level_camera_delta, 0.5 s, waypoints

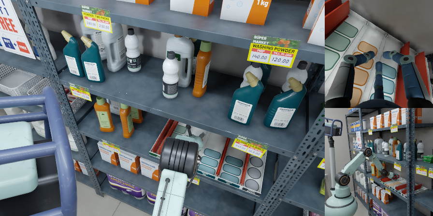R 186 971 784, 34 56 76, 91 0 -41, 23, tips 0 -20 147, 16 10 146, -17 10 147. Base. Camera 1071, 0 69 72, 100 0 0

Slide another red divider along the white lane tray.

R353508582500500500501t500500500i499500500m500501500 B500500500
